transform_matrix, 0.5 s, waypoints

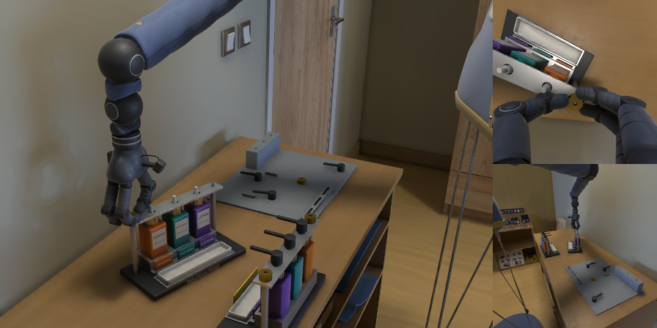R 896 -50 165, 0 1 -100, 44 90 1, 12, tips 0 -21 158, 15 10 159, -15 18 161. Base. Camera 705 1090 841, -5 -90 -43, -100 5 1
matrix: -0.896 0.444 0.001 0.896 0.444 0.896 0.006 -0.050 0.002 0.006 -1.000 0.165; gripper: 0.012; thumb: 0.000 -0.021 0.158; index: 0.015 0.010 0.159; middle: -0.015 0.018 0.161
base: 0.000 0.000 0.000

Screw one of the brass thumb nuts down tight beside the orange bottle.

matrix: -0.919 0.395 -0.006 0.899 0.395 0.919 -0.006 -0.050 0.003 -0.008 -1.000 0.166; gripper: 0.014; thumb: 0.000 -0.023 0.159; index: 0.015 0.011 0.159; middle: -0.015 0.019 0.161
